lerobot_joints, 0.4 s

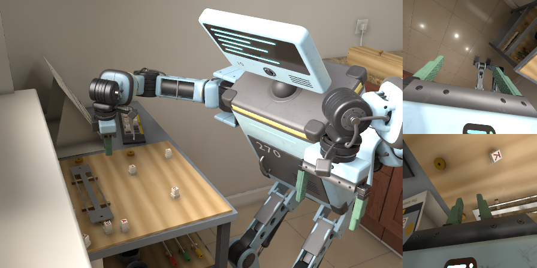R joints 119 68 -72 104 -93 109 60, 484 -418 81, -5 -11 -99, 41 90 -12, 31. L joints 16 127 39 113 128 -90 41, 421 323 229, 0 0 -100, 0 -100 0, 110. Torso joints 288. Base. Camera 1056 626 697, -62 -65 -43, -74 68 3
{"right_j1.pos": 118.9, "right_j2.pos": 67.6, "right_j3.pos": -71.8, "right_j4.pos": 104.4, "right_j5.pos": -92.6, "right_j6.pos": 109.3, "right_j7.pos": 60.0, "right_grip.pos": 28, "left_j1.pos": 16.2, "left_j2.pos": 127.0, "left_j3.pos": 38.9, "left_j4.pos": 112.6, "left_j5.pos": 128.0, "left_j6.pos": -89.7, "left_j7.pos": 41.1, "left_grip.pos": 100, "t1.pos": 288.0, "forward.pos": 0.0, "left.pos": 0.0, "turn_left.pos": 0.0}

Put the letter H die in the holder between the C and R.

{"right_j1.pos": 126.3, "right_j2.pos": 49.4, "right_j3.pos": -81.8, "right_j4.pos": 91.1, "right_j5.pos": -96.4, "right_j6.pos": 104.4, "right_j7.pos": 38.8, "right_grip.pos": 28, "left_j1.pos": 16.2, "left_j2.pos": 126.9, "left_j3.pos": 38.9, "left_j4.pos": 112.7, "left_j5.pos": 128.0, "left_j6.pos": -89.7, "left_j7.pos": 41.1, "left_grip.pos": 100, "t1.pos": 288.5, "forward.pos": 0.0, "left.pos": 0.0, "turn_left.pos": 0.0}
